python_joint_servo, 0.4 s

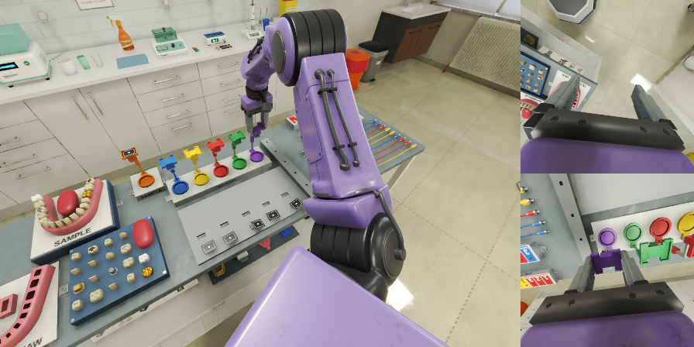R joints 140 25 -28 75 20 -68 3, 498 -569 175, 2 -1 -100, 38 92 0, 48. L joints 161 -17 -50 107 52 -89 -29, 380 448 343, 0 0 -100, 0 100 0, 94. Torso joints 826. Base. Head -53 48. Camera 98 -63 650, 40 -53 -75, -80 -61 0
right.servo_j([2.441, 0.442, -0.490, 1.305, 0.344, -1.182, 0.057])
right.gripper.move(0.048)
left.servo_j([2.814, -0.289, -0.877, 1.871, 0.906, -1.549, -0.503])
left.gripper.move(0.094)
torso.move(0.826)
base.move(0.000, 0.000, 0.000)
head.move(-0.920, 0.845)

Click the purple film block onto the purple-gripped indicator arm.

right.servo_j([2.421, 0.449, -0.483, 1.302, 0.340, -1.163, 0.049])
right.gripper.move(0.035)
left.servo_j([2.813, -0.290, -0.875, 1.870, 0.906, -1.550, -0.500])
base.move(0.000, 0.000, 0.001)
